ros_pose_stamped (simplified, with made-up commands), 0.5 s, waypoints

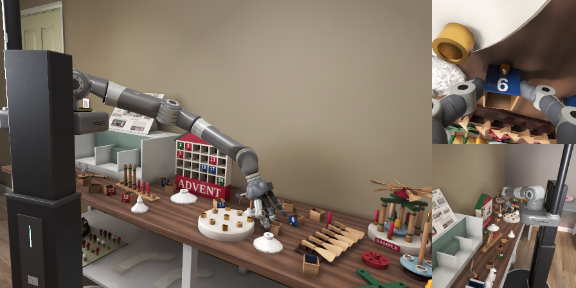R 223 -795 38, -19 -45 -87, 97 -23 -9, 37, tips 0 -34 175, 30 111 168, 0 26 177, -30 109 169. Base. Camera -847 -867 517, 95 28 -16, 29 -96 5
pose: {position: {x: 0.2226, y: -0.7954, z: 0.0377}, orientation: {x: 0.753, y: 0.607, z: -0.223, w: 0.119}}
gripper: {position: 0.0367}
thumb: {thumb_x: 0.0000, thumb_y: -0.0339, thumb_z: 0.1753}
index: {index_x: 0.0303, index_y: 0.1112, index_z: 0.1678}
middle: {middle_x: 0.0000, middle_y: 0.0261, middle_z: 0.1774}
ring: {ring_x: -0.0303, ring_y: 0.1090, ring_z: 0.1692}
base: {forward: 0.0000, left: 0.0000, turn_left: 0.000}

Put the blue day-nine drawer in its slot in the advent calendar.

pose: {position: {x: 0.2243, y: -0.7932, z: 0.0931}, orientation: {x: 0.745, y: 0.617, z: -0.222, w: 0.122}}
gripper: {position: 0.0218}
thumb: {thumb_x: 0.0000, thumb_y: -0.0034, thumb_z: 0.1645}
index: {index_x: 0.0303, index_y: 0.1000, index_z: 0.1743}
middle: {middle_x: 0.0000, middle_y: -0.0180, middle_z: 0.1554}
ring: {ring_x: -0.0303, ring_y: 0.0983, ring_z: 0.1752}
